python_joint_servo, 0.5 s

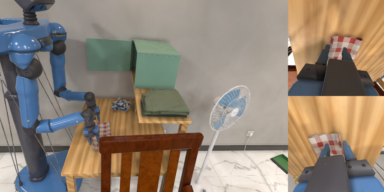R joints -8 -14 121 -1 -98 93, 377 -175 49, 17 2 -99, -98 -9 -17, 44. L joints -35 -10 118 -7 -100 129, 354 55 49, 17 1 -98, 98 10 17, 44. Torso joints 657. Base. Camera 528 -1119 932, 14 87 -47, 99 -10 10
right.servo_j([-0.144, -0.247, 2.118, -0.009, -1.702, 1.620])
right.gripper.move(0.044)
left.servo_j([-0.609, -0.176, 2.058, -0.114, -1.745, 2.251])
left.gripper.move(0.044)
torso.move(0.657)
base.move(0.000, 0.000, 0.000)

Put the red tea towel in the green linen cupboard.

right.servo_j([-0.146, -0.240, 2.091, -0.006, -1.699, 1.607])
left.servo_j([-0.603, -0.175, 2.037, -0.098, -1.743, 2.243])
